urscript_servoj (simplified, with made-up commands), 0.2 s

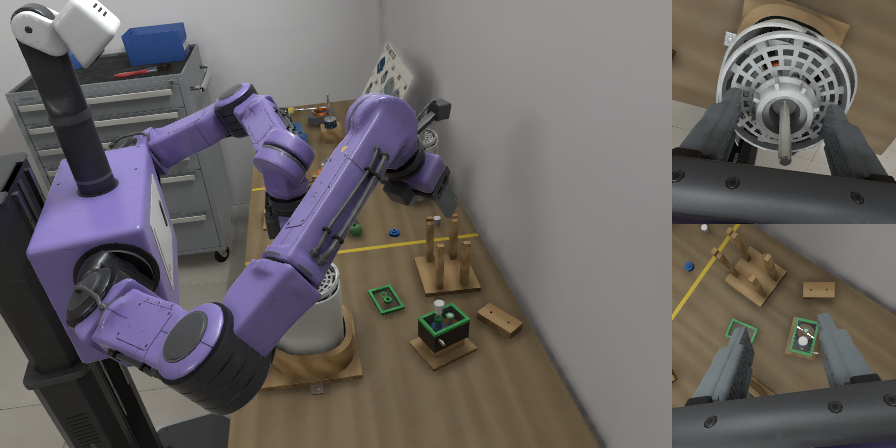R joints 122 60 88 97 78 93 -21, 566 -238 330, 48 32 -82, 56 -83 0, 58. L joints 112 -10 94 78 73 115 49, 359 -166 208, 0 0 -100, -5 -100 0, 72. Torso joints 641. Base. Camera 268 -883 763, 18 82 -55, 96 -27 -9
right: servoj([2.1208, 1.0469, 1.5283, 1.6933, 1.3599, 1.6153, -0.3696])
right: rq_move(97)
left: servoj([1.9536, -0.1759, 1.6355, 1.3668, 1.2681, 2.0119, 0.8479])
left: rq_move(60)
set_torso([0.641])
set_base([0.000, 0.000, 0.0000])

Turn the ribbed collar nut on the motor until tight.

left: servoj([1.9188, -0.1815, 1.6660, 1.3618, 1.2039, 2.0580, 1.5019])
set_base([0.000, 0.000, -0.0001])
